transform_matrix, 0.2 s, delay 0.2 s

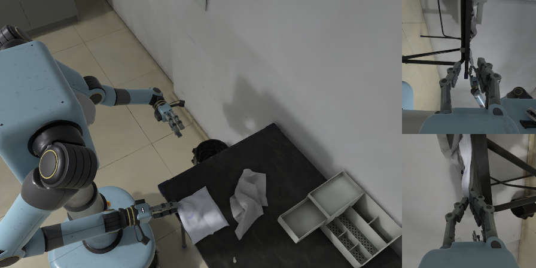R 277 -270 30, 96 -22 -18, -15 16 -97, 2. L 465 21 1, 0 -100 -2, 1 -2 100, 36. Camera 59 -737 1185, 33 48 -81, 84 -54 2
right matrix: -0.243 -0.151 0.958 0.277 -0.962 0.164 -0.218 -0.270 -0.124 -0.975 -0.185 0.030; gripper: 0.002
left matrix: 1.000 0.009 -0.003 0.465 -0.002 -0.018 -1.000 0.021 -0.009 1.000 -0.018 0.001; gripper: 0.036

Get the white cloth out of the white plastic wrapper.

right matrix: -0.202 -0.131 0.970 0.290 -0.973 0.141 -0.184 -0.264 -0.113 -0.981 -0.156 0.032; gripper: 0.000
left matrix: 1.000 0.009 -0.003 0.465 -0.002 -0.017 -1.000 0.021 -0.009 1.000 -0.017 0.001
